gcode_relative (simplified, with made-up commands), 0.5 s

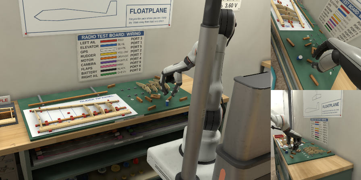R 473 -126 60, 2 2 -100, 84 55 2, 19, tips 21 46 176, 33 87 178, 9 87 178, -14 57 94, -30 55 84. Camera -654 720 669, 80 -45 -40, -47 -88 4

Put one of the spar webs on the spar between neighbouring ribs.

G91 G1 X-2.5 Y0.4 Z-16.5 A-0.1 B-0.4 C0.8 S21.5
